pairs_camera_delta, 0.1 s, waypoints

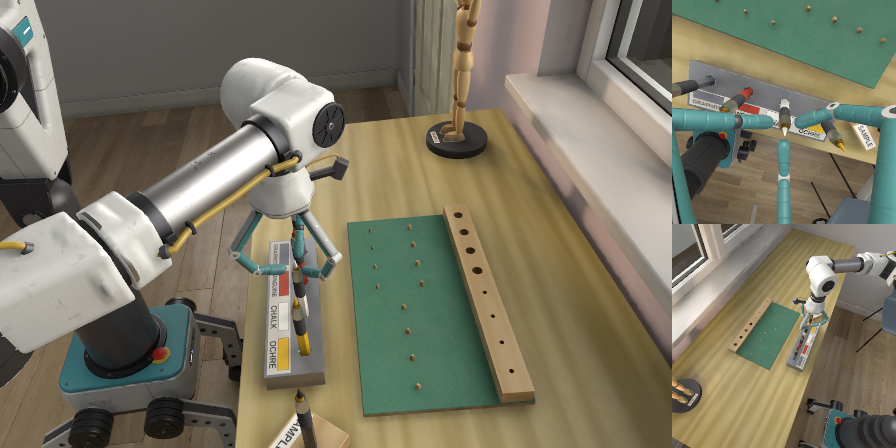R -57 79 769, 8 75 65, -15 66 -74, 28, tips 0 -20 167, 17 11 168, -17 10 168. Base. Camera 1411, -8 -76 -65

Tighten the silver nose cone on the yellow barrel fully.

position x=-6 y=-53 z=-83 rotation rx=-1.7 ry=-16.3 rz=-14.3 grip=-1 thumb thumb_x=+0 thumb_y=+0 thumb_z=+0 index index_x=+0 index_y=+0 index_z=+0 middle middle_x=+0 middle_y=+0 middle_z=+0 | base forward=+0 left=+0 turn_left=+0.0
